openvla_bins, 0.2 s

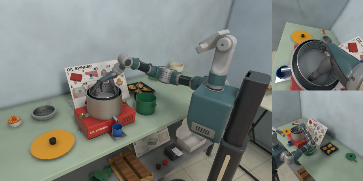R -173 22 1041, -5 97 22, -99 -3 -12, 96, tips 15 -16 122, 23 126 114, 4 99 125, -15 123 115, -28 70 109. Base. Camera 1488, 6 -88 -46

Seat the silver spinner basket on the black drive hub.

127 129 129 121 126 130 255 128 128 128 128 128 128 128 128 128 128 128 128 128 128 128 128 128 128
